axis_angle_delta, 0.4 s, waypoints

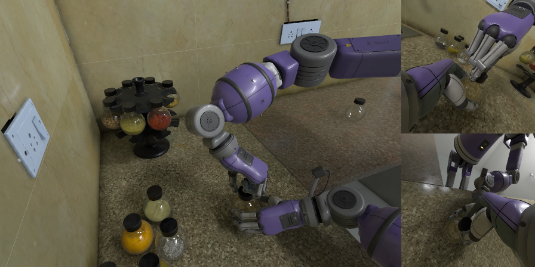R 520 -257 98, 0 0 -100, -77 64 0, 24, tips 15 17 124, 15 68 126, 6 43 74, -10 40 66. L 519 -258 42, 27 -82 -50, -95 -31 0, 63, tips 15 -9 124, 21 -86 125, 4 -87 125, -12 -82 121. Camera 743 64 534, -26 -78 -56, -94 34 -4

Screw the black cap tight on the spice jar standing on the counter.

right position: 0.0 0.0 0.0; rotation: 0.00 0.00 -1.00 6.0; gripper: 0.6; thumb: 0.2 2.2 -0.4; index: 0.3 -1.9 -0.6; middle: 0.0 0.0 -0.3; ring: 0.0 0.0 -0.4
left position: 0.0 0.0 0.0; gripper: 4.8; thumb: 0.0 -2.3 -0.3; index: -0.1 1.2 -0.1; middle: 0.0 0.8 -0.1; ring: 0.0 0.2 0.0
